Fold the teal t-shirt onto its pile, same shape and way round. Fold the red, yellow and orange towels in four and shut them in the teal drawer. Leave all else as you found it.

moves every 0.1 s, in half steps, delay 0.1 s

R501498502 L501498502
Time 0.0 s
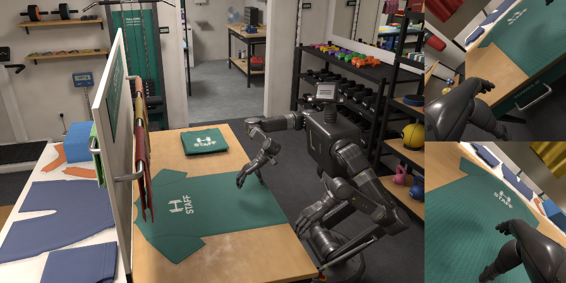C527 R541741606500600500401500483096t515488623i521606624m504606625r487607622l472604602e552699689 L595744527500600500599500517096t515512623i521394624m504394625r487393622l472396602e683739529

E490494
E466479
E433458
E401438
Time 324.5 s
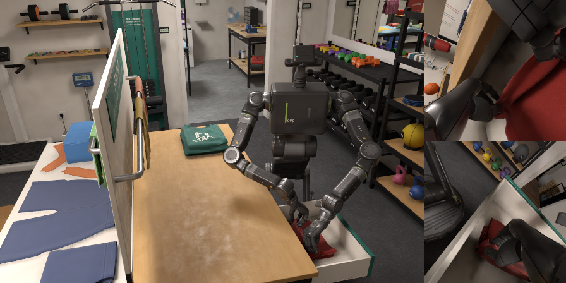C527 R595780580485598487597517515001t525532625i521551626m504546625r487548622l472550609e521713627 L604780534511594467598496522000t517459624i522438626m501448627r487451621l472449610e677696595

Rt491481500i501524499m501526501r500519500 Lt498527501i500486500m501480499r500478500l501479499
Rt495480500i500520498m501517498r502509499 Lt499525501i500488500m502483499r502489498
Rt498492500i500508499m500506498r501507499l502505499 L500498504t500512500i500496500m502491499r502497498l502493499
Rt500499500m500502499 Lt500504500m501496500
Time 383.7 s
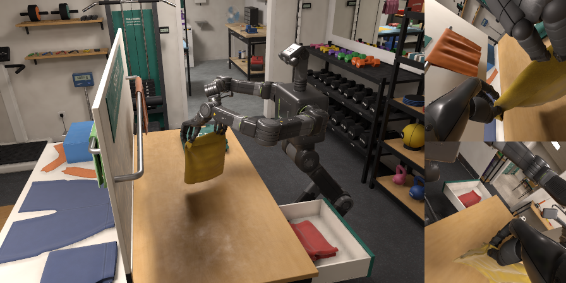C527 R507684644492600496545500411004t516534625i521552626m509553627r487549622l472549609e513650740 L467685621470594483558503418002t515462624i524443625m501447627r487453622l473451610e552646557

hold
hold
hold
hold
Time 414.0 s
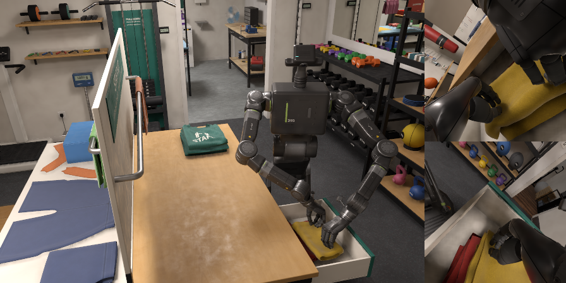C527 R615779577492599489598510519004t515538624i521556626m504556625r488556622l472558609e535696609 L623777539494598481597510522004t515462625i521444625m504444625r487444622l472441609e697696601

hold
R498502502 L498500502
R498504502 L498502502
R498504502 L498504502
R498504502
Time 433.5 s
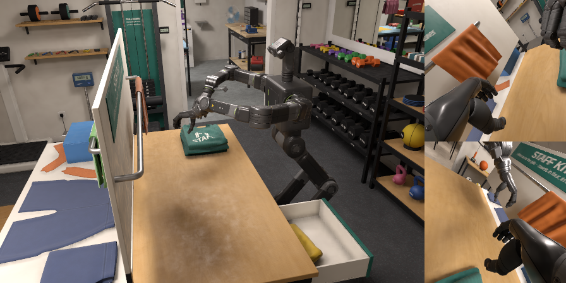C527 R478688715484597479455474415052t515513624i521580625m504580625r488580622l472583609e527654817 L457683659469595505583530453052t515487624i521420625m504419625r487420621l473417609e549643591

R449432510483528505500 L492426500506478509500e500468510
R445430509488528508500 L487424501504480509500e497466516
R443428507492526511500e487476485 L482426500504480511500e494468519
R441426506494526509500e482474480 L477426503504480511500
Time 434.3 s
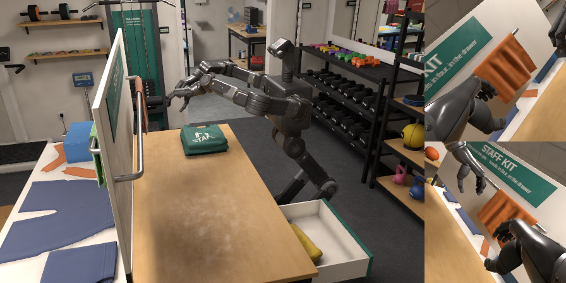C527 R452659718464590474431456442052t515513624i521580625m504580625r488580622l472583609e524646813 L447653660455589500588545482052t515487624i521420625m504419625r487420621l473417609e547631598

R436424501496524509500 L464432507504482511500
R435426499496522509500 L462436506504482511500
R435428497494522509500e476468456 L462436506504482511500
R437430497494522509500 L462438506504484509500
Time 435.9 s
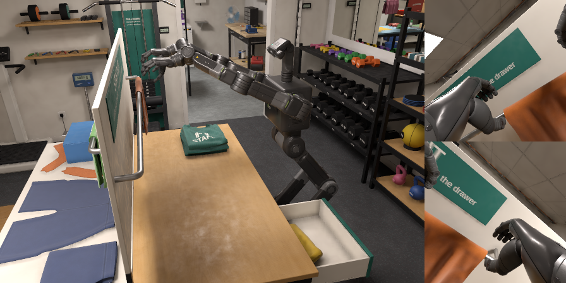C527 R408615718440579487423439483052t515513624i521580625m504580625r488581622l472583609e509627775 L418615665440579487577561517052t515487624i521420625m504419625r487420621l473417609e534620643

hold
L504498499
R502500498
R499506496 L498506498500502502500
R493512494 L493514494
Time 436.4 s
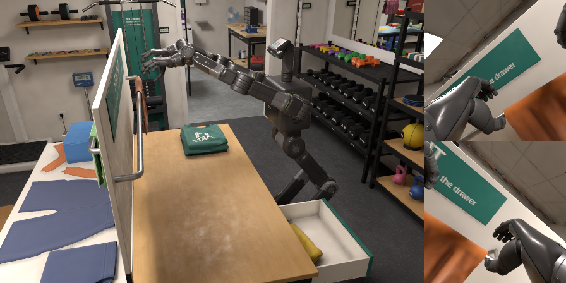C527 R408615718440579487423439483052t515513624i521580625m504580625r488581622l472583609e509627775 L418615665440579487577561517052t515487624i521420625m504419625r487420621l473417609e534620643

R486518491 L488522491499502504500
R482524490e497506487 L485526493499504504500
R482528490 L483530492499504504500
R481528492 L481530492499504504500
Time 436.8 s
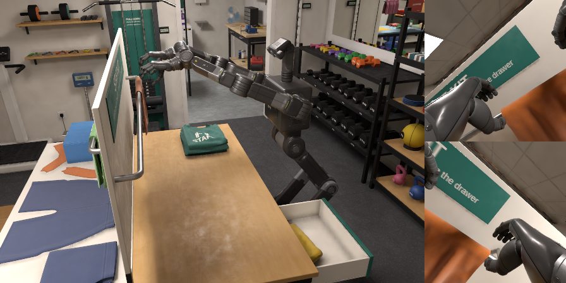C527 R404619716440579487423439483052t515513624i521580625m504580625r488581622l472583609e508628773 L415619664438578488576563515052t515487624i521420625m504419625r487420621l473417609e532623641

R479530494 L479530492499504504500
R479528492 L479530492499504504500
R479528492 L481530494
R481526494 L481526494
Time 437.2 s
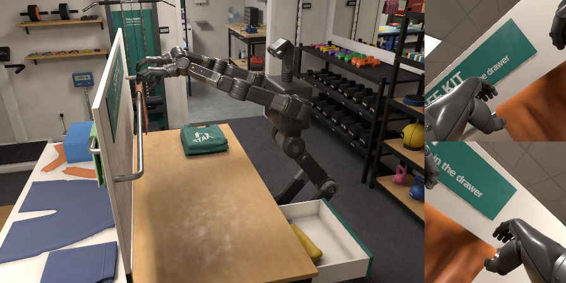C527 R399626715440579487423439483052t515513624i521580625m504580625r488581622l472583609e506631770 L410626663436576489575565512052t515487624i521420625m504419625r487420621l473417609e530628642

R487522495 L485520495
R491516496 L491516496
R496506497 L496508497
hold
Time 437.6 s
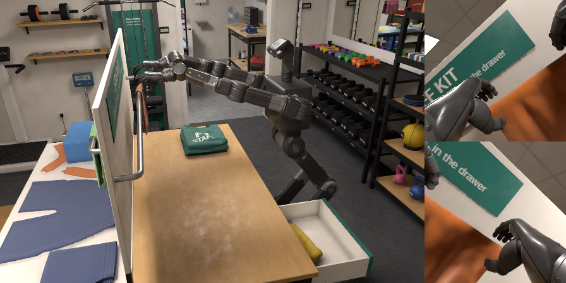C527 R395631714440579487423439483052t515513624i521580625m504580625r488581622l472583609e505634767 L406631662436576489575565512052t515487624i521420625m504419625r487420621l473417609e528632647

L507498497
hold
hold
hold
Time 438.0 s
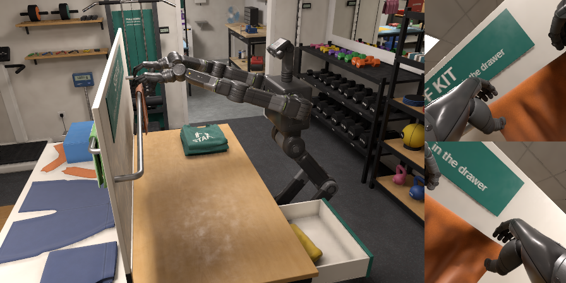C527 R395631714440579487423439483052t515513624i521580625m504580625r488581622l472583609e505634767 L405632662436576489575565512052t515487624i521420625m504419625r487420621l473417609e528632649

hold
hold
L509498498
hold
hold
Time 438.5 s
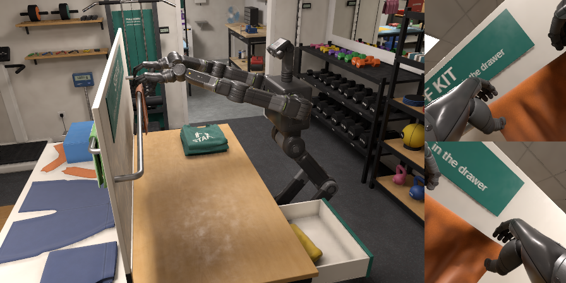C527 R395631714440579487423439483052t515513624i521580625m504580625r488581622l472583609e505634767 L405632662436576489575565512052t515487624i521420625m504419625r487420621l473417609e528632648

L507498497
hold
hold
Rt500506500i500495500m500496500r500495500l500495500 Lt500494500i500505500m500505500r500505500l500504500
hold
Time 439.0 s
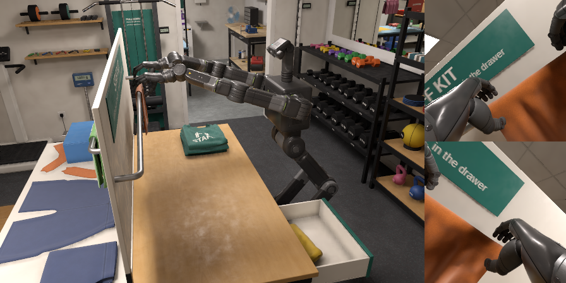C527 R395631714440579487423439483052t515513624i521580625m504580625r488581622l472583609e505634767 L406632662436576489575565512052t515487624i521420625m504419625r487420621l473417609e528632647

Rm500496500r500495500l500495500 Lr500505500l500504500
Rt500504500i500496500m500496500r500495500l500495500 Lt500496500i500504500m500504500r500505500l500504500
Rt500504500i500496500m500496500r500495500l500495500 Lt500497500i500504500m500504500r500505500l500504500
Rm500496500r500495500l500495500 Lt500497500m500504500r500505500l500504500
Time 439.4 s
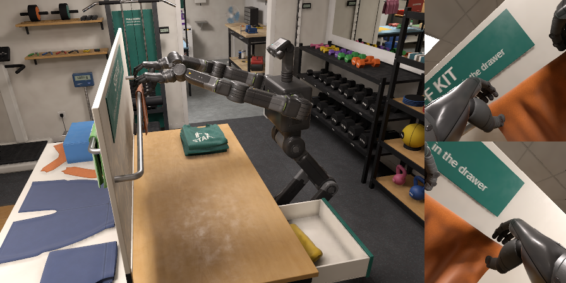C527 R395631714440579487423439483041t515519624i521575625m504575625r488575622l472577609e505634767 L406632662436576489575565512041t515481624i521425625m504425625r487425622l473422609e528632647

Rt500504500i500496500m500496500r500495500l500495500 Lt500497500i500503500m500504500r500505500l500504500
Rt500504500i500496500m500496500r500494500l500495500 Lt500497500i500503500m500504500r500505500l500504500
Rt500504500m500496500r500494500l500495500 Lt500497500m500504500r500505500l500504500
Rt500504500i500496500m500496500r500494500l500495500 Lt500497500i500503500m500504500r500505500l500505500
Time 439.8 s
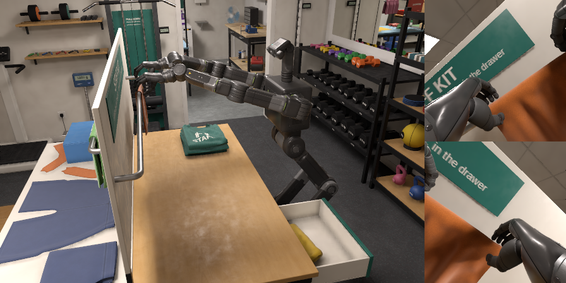C527 R395631714440579487423439483032t515524624i521570625m504570625r488568622l472570609e505634767 L406632662436576489575565512033t515477624i521429625m504430625r487432622l473427609e528632647

Rt500504500i500496500m500496500r500494500l500495500 Lt500497500i500503500m500504500r500505500l500505500
Rt500504500i500496500m500496500r500493499l500495500 Lt500496500m500504500r500505500l500505500
Rt500504500i500495500m500495500r500493499l500495500 Li500503500m500505500r500505500l500505500
Rt499504500i500495500m500495500r500492499l500495500 Lt500496500i500503500m500505500r500506500l500506500
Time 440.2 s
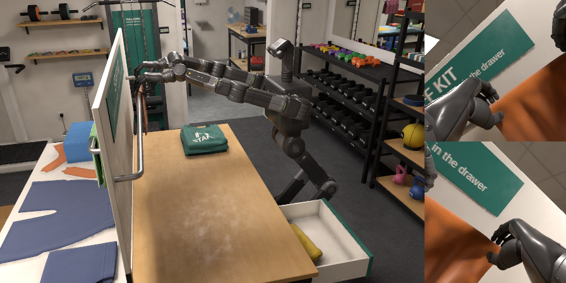C527 R395631714440579487423438483025t516528624i521567625m504567625r488564623l472564609e505634767 L405631662436576489575565512026t515474624i521432625m504434625r487437622l472433609e528632647

Rt499504500i500494500m500495500r500498499l500495500 Lt500496501i500503501m500505500r500506500l500506500
Rt500505500i500493500m500494500l501494500 Lt500496500i500504500m500506499r500507499l500506500
R504504499t500505500i500492499m500493499l501494500 Lt500495500i500505500m500507499r501508499l500506500
Rt500506500i500496499m500498499l500494500 Lt500494500i500506500m500507499r501503499l500506500
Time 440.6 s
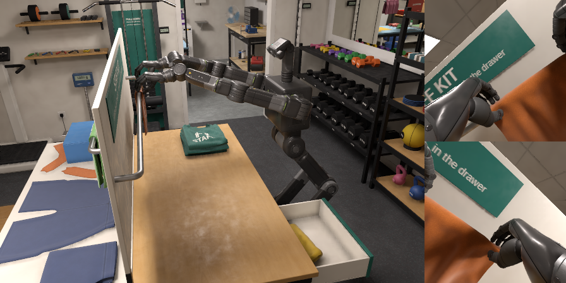C527 R395630714439579487423438482019t515532625i521565627m504565626r487562622l472557609e505634767 L406631662435575489574566512019t515470625i521435626m504436626r487441623l472440609e528632648

Rt500507499l500495500 Lt500494500i500505500m500502499l500506500
Rt500507500l500495500 Lt500493499i500507499l500506500
Rt500507499 Lt500493499i500509499l501506500
Rt500505498i499494498m500497499l500504500 Lt500494498i500505498m501503499r500502499l501498500
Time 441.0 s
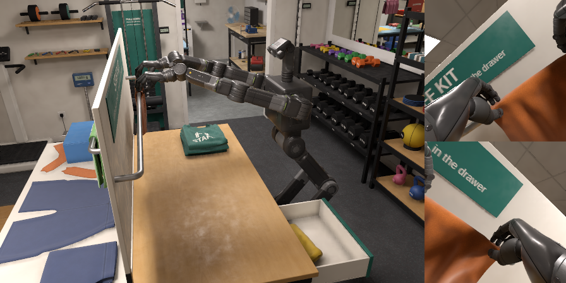C527 R396630714439579487423438483015t515535625i521565627m504564626r487561622l472551610e505634767 L406631662435575489574566512016t515468626i521438626m503438626r488442622l472447610e528632648

Rt501510497i499490498m501495499r500499500l500507500 Lt500489497i500507498m501504499l501495499
Rt501513495i499489497m501494498r500498499 Lt501485495i499510496m501506498r500502499l500495499
Rt501513495i500489497 Lt501484495i499511497
Rt501511496
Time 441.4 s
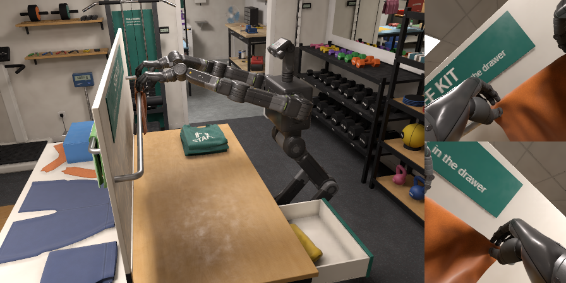C527 R396630714439578487423438483008t515539624i521562626m504562625r487561622l472555609e505634767 L406630662435575489574566512012t515465625i521438626m504439626r487443622l473445609e528632648

Lt501490497m500504499
hold
hold
hold
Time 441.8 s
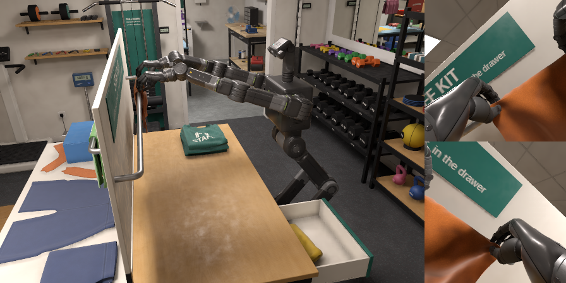C527 R396630714439578487423438483004t515542623i521560626m505561625r487560621l472556610e505634766 L407630662435575489574566512004t515459623i521441626m504441625r487444621l472445609e528632648

hold
hold
hold
hold
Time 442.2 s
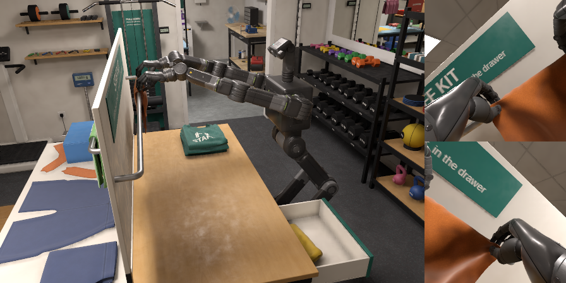C527 R396630714439578487423438483004t515542623i521560626m505561625r487560621l472556610e505634766 L407630662435575489574566512004t515459623i521441626m504441625r487444621l472445609e528632648

hold
hold
hold
hold
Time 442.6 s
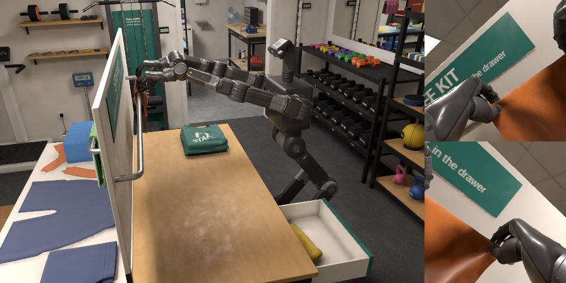C527 R396630714439578487423438483004t515542623i521560626m505561625r487560621l472556610e505634766 L407630662435575489574566512004t515459623i521441626m504441625r487444621l472445609e528632648

hold
hold
hold
hold
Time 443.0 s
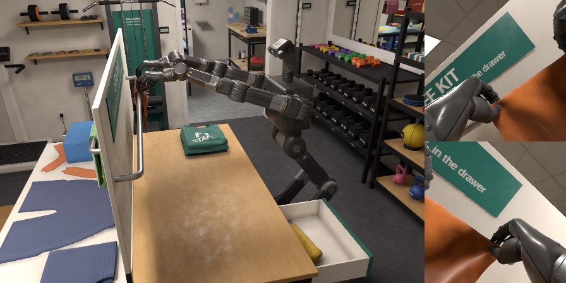C527 R396630714439578487423438483004t515542623i521560626m505561625r487560621l472556610e505634766 L407630662435575489574566512004t515459623i521441626m504441625r487444621l472445609e528632648

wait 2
R498506498 L499508496
L499506496
R500504498 L501504496
R502502498 L503502496
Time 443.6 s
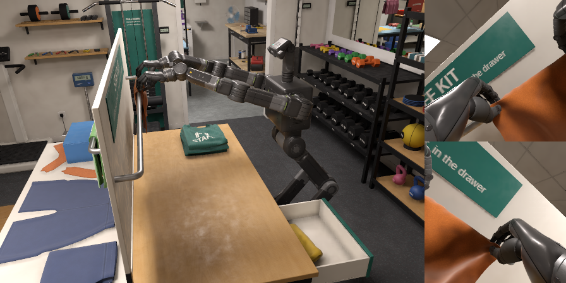C527 R396630714439579487423438483004t515542623i521560625m505561625r487560621l472556610e505634766 L407630662435575489574566512004t515459623i521441626m504441625r487444621l472445609e528632647

R502500498 L503502496
R506498499 L506500499
R506496499 L509496498
R508494500 L509494498
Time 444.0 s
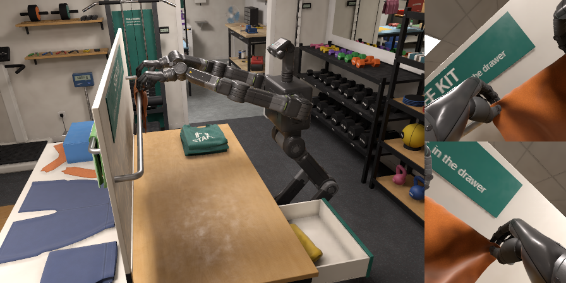C527 R396630714440579487423438483004t515542623i521560625m505561625r487560621l472556610e505634767 L407630662435575489574566512003t515459623i521441626m504441625r488444621l472445609e529631646

R510492500 L511494498
R510490500 L510492500
R511488498 L512490501
R511488498 L512490501
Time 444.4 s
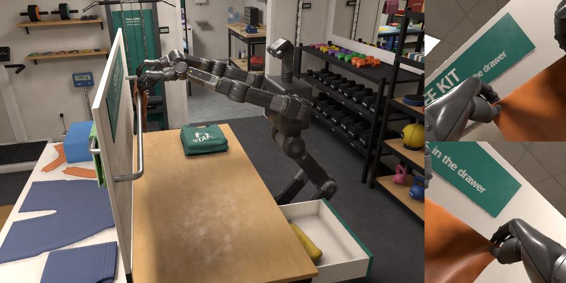C527 R397629715440579487423439483004t515542623i521560625m505560625r487560621l472556610e505633768 L408629662436576489575565512003t515459623i521442626m504442625r488445621l472445609e529630644

R508490500 L511492496
R508492500 L509492498
R508492500 L509492498
L508494500l500501500
